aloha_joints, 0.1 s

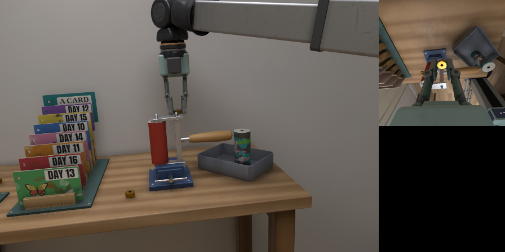R joints -39 100 244 244 0 -100 -137, 779 585 161, 0 0 -100, -8 -100 0, 20. Torso joints 542. Camera 10 642 299, 97 -11 -24, -12 -99 -6
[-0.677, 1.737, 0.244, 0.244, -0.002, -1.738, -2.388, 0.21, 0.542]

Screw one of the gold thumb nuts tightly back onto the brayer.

[-0.691, 1.775, 0.241, 0.241, -0.002, -1.776, -2.592, 0.00, 0.542]
